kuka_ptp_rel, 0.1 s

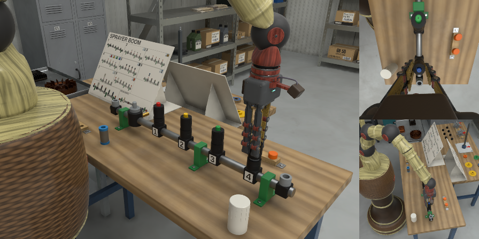R joints 31 26 34 82 0 39 -135, 550 -309 145, -1 0 -100, 97 25 -1, 32. Torso joints 313. Base. Camera -4 -799 558, 50 75 -43, 83 -55 0

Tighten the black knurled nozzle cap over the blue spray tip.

PTP_REL {A1 0.05, A2 0.00, A3 0.00, A4 0.01, A5 0.16, A6 -0.02, A7 9.85}
GRIP(0.0)
